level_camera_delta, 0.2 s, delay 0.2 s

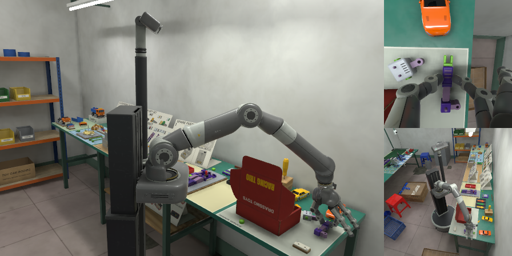R 635 716 1173, 20 98 3, 64 -11 -76, 18, tips 0 -23 175, 30 113 166, 0 19 177, -30 114 165. Base. Camera 1558, 1 24 97, 100 -3 0

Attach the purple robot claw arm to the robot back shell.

R499475500500500500485t500522490i500487508m500466483r500489507
